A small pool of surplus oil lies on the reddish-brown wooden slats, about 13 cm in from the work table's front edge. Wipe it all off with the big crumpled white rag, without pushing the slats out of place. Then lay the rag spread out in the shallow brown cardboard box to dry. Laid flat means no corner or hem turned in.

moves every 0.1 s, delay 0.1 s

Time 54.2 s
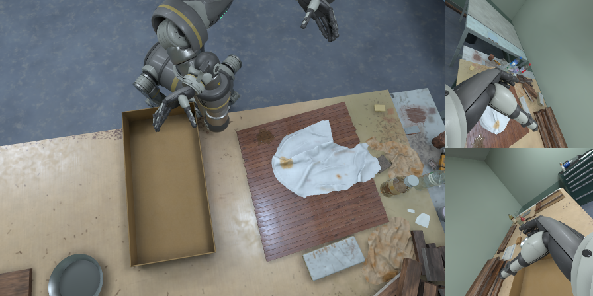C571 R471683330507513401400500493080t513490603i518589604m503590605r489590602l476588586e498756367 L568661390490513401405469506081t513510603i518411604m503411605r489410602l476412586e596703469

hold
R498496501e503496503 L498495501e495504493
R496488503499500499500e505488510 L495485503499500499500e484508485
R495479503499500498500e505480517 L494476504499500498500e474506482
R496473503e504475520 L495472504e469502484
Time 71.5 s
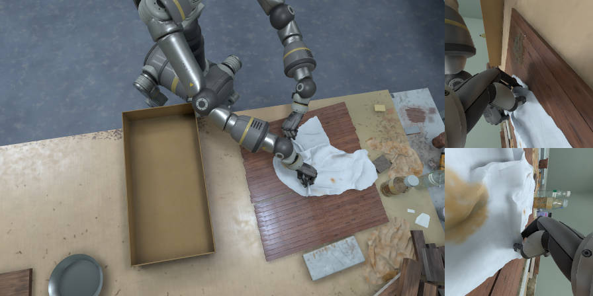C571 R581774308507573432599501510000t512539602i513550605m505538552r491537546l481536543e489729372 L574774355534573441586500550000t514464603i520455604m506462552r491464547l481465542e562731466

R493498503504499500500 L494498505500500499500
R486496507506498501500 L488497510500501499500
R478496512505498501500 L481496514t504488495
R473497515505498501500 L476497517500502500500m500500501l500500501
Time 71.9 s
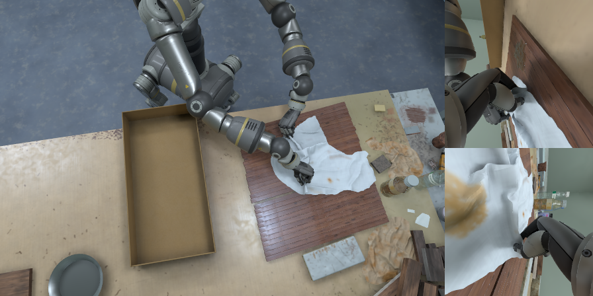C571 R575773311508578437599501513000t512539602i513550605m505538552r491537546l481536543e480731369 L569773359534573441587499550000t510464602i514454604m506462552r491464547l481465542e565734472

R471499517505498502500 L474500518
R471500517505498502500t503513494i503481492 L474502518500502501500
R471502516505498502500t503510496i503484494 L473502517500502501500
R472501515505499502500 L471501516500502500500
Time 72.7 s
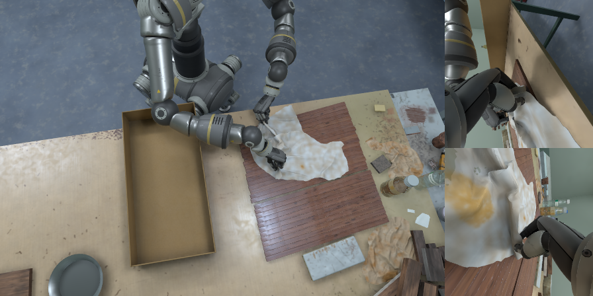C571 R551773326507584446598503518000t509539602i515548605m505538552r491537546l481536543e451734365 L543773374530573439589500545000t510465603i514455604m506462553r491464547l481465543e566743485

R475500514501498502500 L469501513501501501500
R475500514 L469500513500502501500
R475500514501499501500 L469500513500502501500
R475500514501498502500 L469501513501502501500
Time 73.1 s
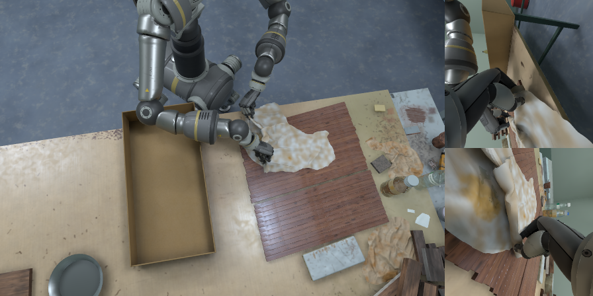C571 R540773333506584447598505520000t509539602i515548605m505538552r491537546l481536543e438731364 L529773380528574439590501543000t510464603i514455604m506462553r491464547l481465543e563747488

R475501515 L468501513501502501500
R475500514501499501500 L469499512500502501500
R476496513500499501500 L471496511
R478490509498500500500 L474490508500501501500
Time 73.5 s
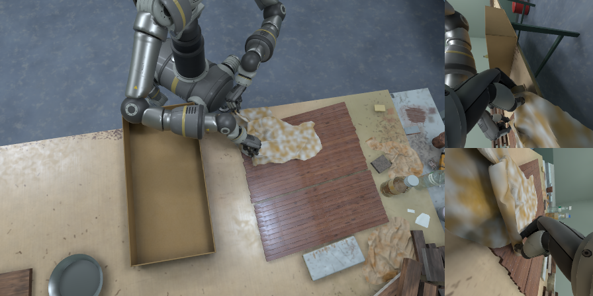C571 R529772339506585447597507522000t509539602i515548605m505538552r491537546l481536543e427726364 L516772386526575438591502540000t510464603i514455604m506462553r491464547l481465543e559752489

R482478502497500499500 L480478501499502501500
R486466496497501499500 L487467495498502501500
R488459493496502499500 L492460491498501501500
R489454490495502498500 L493456489498501500500
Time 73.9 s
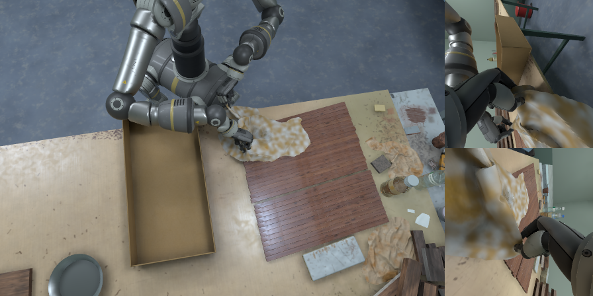C571 R522758339506582442598506520000t509539602i515548605m505538552r491537546l481536543e419715363 L509759384523573436592504538000t510464603i514455604m506462553r491464547l481465543e558749483

R489453489495502497500 L494455489497501500500
R489454490495503496500 L494456489497501500500
R489454490495503496500 L494456489497501500500
R489454490495503496500 L493456489496501500500
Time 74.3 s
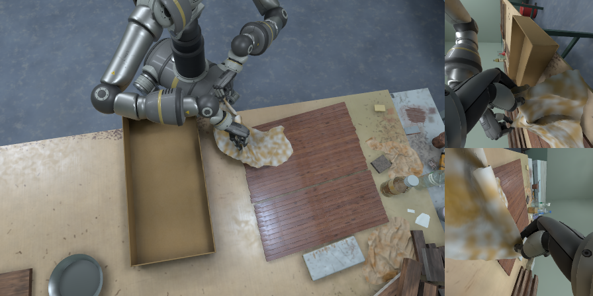C571 R517737334508576436599502516000t509539602i515548605m505538552r491537546l481536543e413701363 L506739379522570433593506537000t510464603i514455604m506462553r491464547l481465543e559741472

R489454490495504496500 L493456489496501501500e504475478
R489454490495505496500 L494456489496501501500e514461479
R490454491494505497500 L494457489496501500500e520449481
R489456489494506497500 L493458488495502500500e518446484
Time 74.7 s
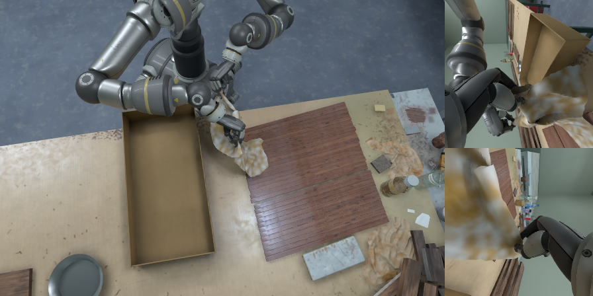C571 R512716329508570429600498509000t509539602i515548605m505538552r491537546l481536543e408689364 L503719374521566428593509535000t510464603i514455604m506462553r491464547l481465543e564725463

R485460486495507497500 L492461486495502501500e512449486
R479467481495507497500e486471512 L491467483495502501500e506454487
R472476475496508498500 L490475478495502501500e500460487
R466482471497509499500 L489481474495503501500e495464487
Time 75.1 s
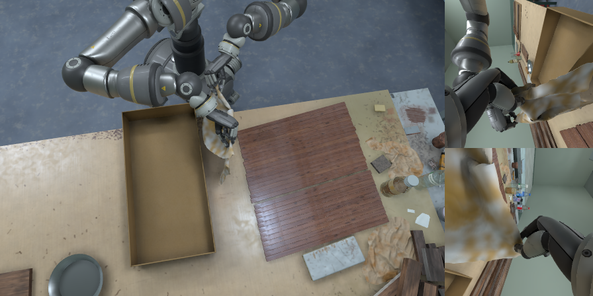C571 R503701321502564424600494498000t509539602i515548605m505538552r491537546l481536543e402676370 L498704366518561423594512531000t510464603i514455604m506462553r491464547l481465543e567704456

R463485471498510500500 L488484473495503501500e492466487
R463484472498510500500 L488484473494502502500e490468488
R463484473498510499500 L488485473493502502500e488469488
R462483474498510499500 L487485473493503502500e486470488
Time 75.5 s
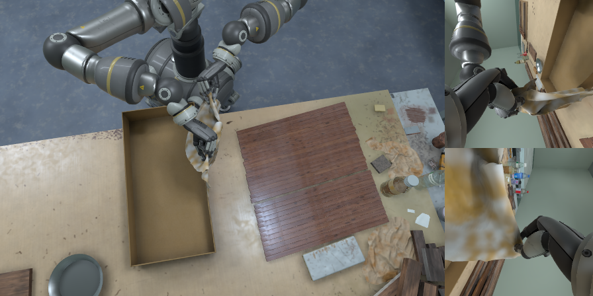C571 R485694309491562422598493483000t509539602i515548605m505538552r491537546l481536543e396665379 L493697354513554417595517526000t510464603i514455604m506462553r491464547l481465543e562689451

R462483476497510499500 L487484473493503502500e483472488
R463482478497510499500 L488483473493502502500e481472488
R463482480498510499500 L488483473492502502500e479479488
R467484482498509500500 L489485476492502501500
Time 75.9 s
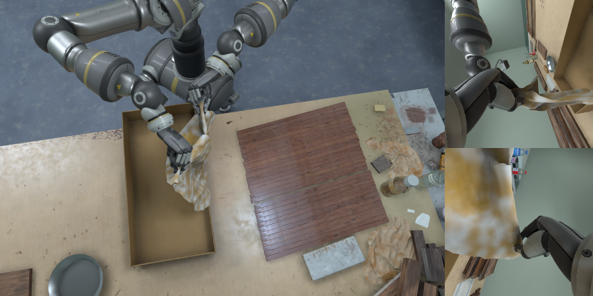C571 R468686299480559422594491468000t509539602i515548605m505538552r491537546l481536543e392659386 L487689342508545411595523520000t510464603i514455604m506462553r491464547l481465543e554677446

R474487486499508500500 L491488481494502501500
R484492492500506499500 L495492487495502501500
R493496497 L498496494497501501500
R499499499499501500500 L500499499
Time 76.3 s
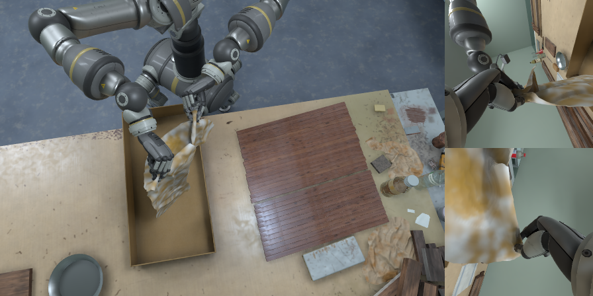C571 R460682295474559424591490460000t509539602i515548605m505538552r491537546l481536543e391657388 L484685336505539408595525516000t510464603i514455604m506462553r491464547l481465543e548675443

hold
R500500500500500500500
hold
hold
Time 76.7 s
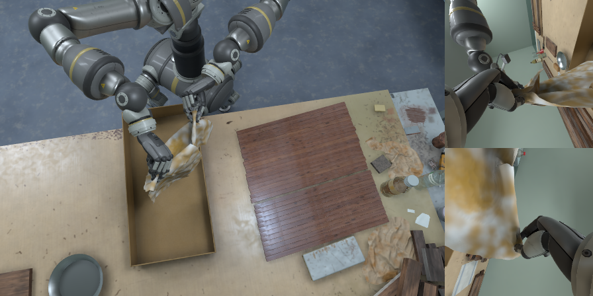C571 R460682295473559423591489460000t509539602i515548605m505538552r491537546l481536543e391657388 L484685336505539408595526516000t510464603i514455604m506462553r491464547l481465543e549676443

hold
hold
hold
hold
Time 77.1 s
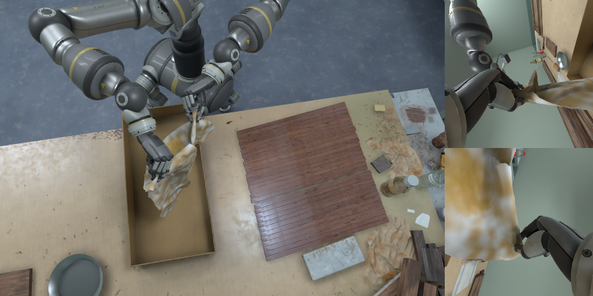C571 R460682295473559423591489460000t509539602i515548605m505538552r491537546l481536543e391657388 L484685336505539408595526516000t510464603i514455604m506462553r491464547l481465543e549676443

hold
hold
hold
hold
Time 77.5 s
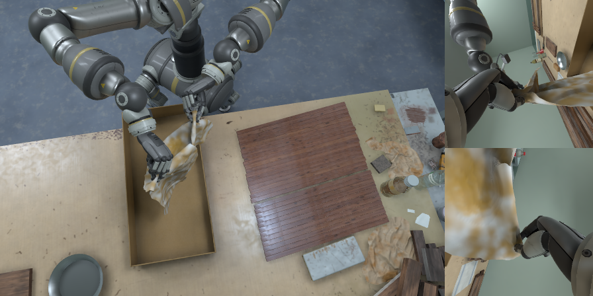C571 R460682295473559423591489460000t509539602i515548605m505538552r491537546l481536543e391657388 L484685336505539408595526516000t510464603i514455604m506462553r491464547l481465543e549676443

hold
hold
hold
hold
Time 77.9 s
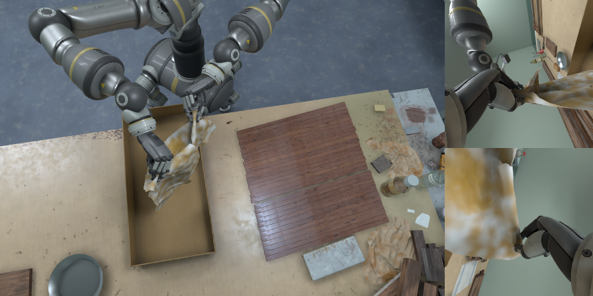C571 R460682295473559423591489460000t509539602i515548605m505538552r491537546l481536543e391657388 L484685336505539408595526516000t510464603i514455604m506462553r491464547l481465543e549676443

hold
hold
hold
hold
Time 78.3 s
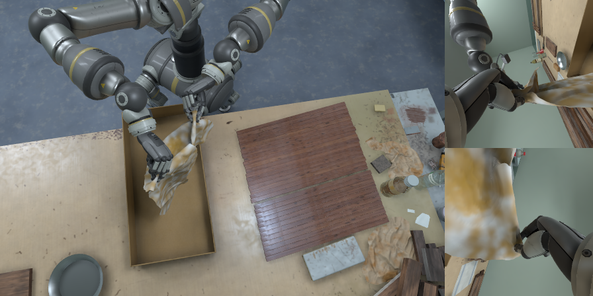C571 R460682295473559423591489460000t509539602i515548605m505538552r491537546l481536543e391657388 L484685336505539408595526516000t510464603i514455604m506462553r491464547l481465543e549676443

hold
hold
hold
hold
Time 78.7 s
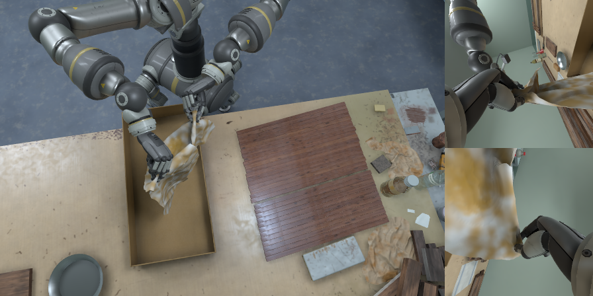C571 R460682295473559423591489460000t509539602i515548605m505538552r491537546l481536543e391657388 L484685336505539408595526516000t510464603i514455604m506462553r491464547l481465543e549676443

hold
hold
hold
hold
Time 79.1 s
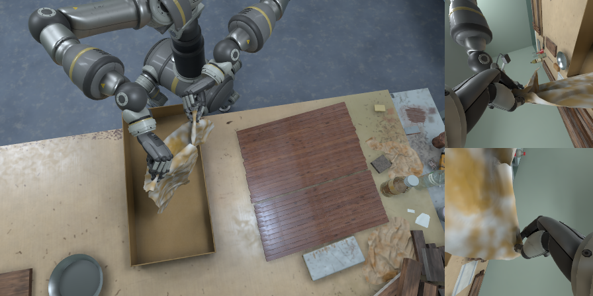C571 R460682295473559423591489460000t509539602i515548605m505538552r491537546l481536543e391657388 L484685336505539408595526516000t510464603i514455604m506462553r491464547l481465543e549676443

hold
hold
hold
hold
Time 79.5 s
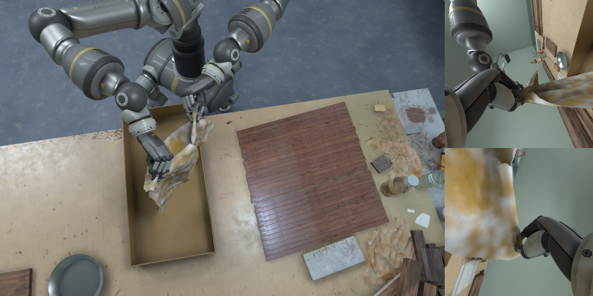C571 R460682295473559423591489460000t509539602i515548605m505538552r491537546l481536543e391657388 L484685336505539408595526516000t510464603i514455604m506462553r491464547l481465543e549676443

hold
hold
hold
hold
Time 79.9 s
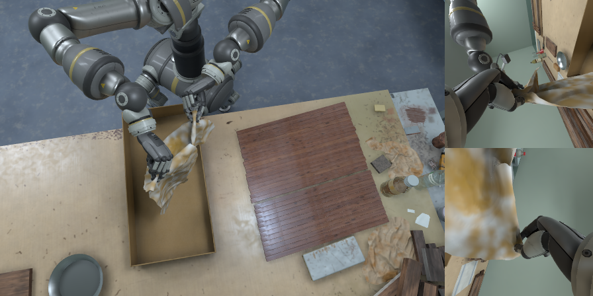C571 R460682295473559423591489460000t509539602i515548605m505538552r491537546l481536543e391657388 L484685336505539408595526516000t510464603i514455604m506462553r491464547l481465543e549676443

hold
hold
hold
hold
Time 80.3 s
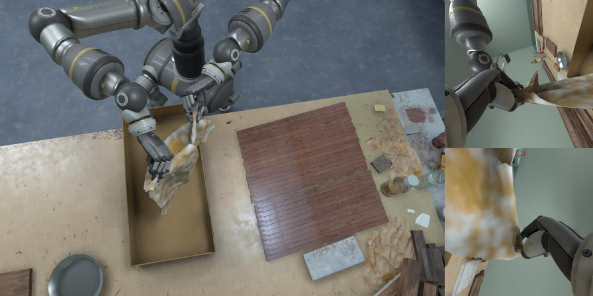C571 R460682295473559423591489460000t509539602i515548605m505538552r491537546l481536543e391657388 L484685336505539408595526516000t510464603i514455604m506462553r491464547l481465543e549676443

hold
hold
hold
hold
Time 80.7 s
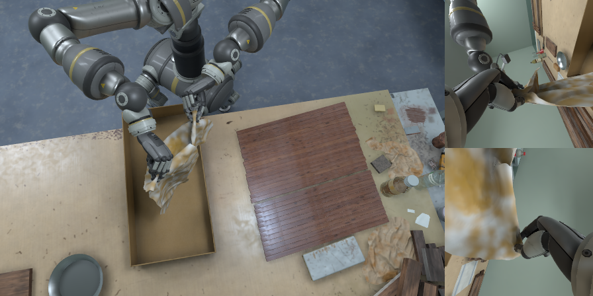C571 R460682295473559423591489460000t509539602i515548605m505538552r491537546l481536543e391657388 L484685336505539408595526516000t510464603i514455604m506462553r491464547l481465543e549676443

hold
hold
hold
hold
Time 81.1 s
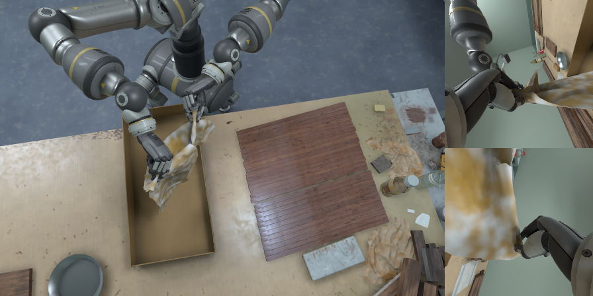C571 R460682295473559423591489460000t509539602i515548605m505538552r491537546l481536543e391657388 L484685336505539408595526516000t510464603i514455604m506462553r491464547l481465543e549676443

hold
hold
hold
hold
